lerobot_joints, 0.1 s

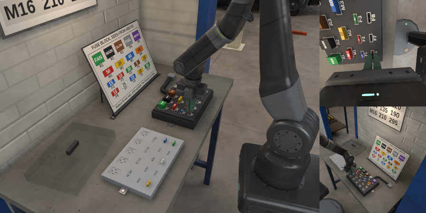R joints 22 31 107 0 42 -102, 390 -206 52, 0 0 -100, -98 18 0, 4. Torso joints 500. Base. Camera 279 631 653, 23 -79 -58, -96 -27 -1
{"j1.pos": 22.2, "j2.pos": 30.6, "j3.pos": 107.2, "j4.pos": -0.2, "j5.pos": 41.9, "j6.pos": -101.6, "grip.pos": 4, "t1.pos": 500.2, "forward.pos": 0.0, "left.pos": 0.0, "turn_left.pos": 0.0}

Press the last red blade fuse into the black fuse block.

{"j1.pos": 22.0, "j2.pos": 30.8, "j3.pos": 107.3, "j4.pos": -0.2, "j5.pos": 41.6, "j6.pos": -101.4, "grip.pos": 0, "t1.pos": 500.2, "forward.pos": 0.1, "left.pos": 0.0, "turn_left.pos": 0.0}
